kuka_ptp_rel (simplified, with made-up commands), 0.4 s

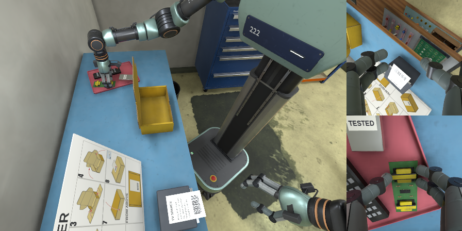R joints 20 39 60 36 -85 -76, 474 -554 21, 0 0 -100, 54 84 0, 36, tips 0 -27 145, 12 26 146, -12 26 147. L joints -18 55 123 79 -70 -72, 371 247 152, 14 -57 -81, 10 82 -56, 50, tips 0 34 146, 12 -33 146, -12 -33 147. Torso joints 783. Base. Camera 638 169 662, -39 -44 -81, -80 60 6

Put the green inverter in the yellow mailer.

R: PTP_REL {A1 -0.13, A2 0.39, A3 0.82, A4 0.35, A5 -0.64, A6 0.33}
R: GRIP(18.7)
R: SET_thumb({thumb_x 0.0, thumb_y 10.9, thumb_z -3.7})
R: SET_index({index_x 0.0, index_y -6.6, index_z -2.3})
R: SET_middle({middle_x 0.0, middle_y -6.8, middle_z -2.5})
L: GRIP(50.3)
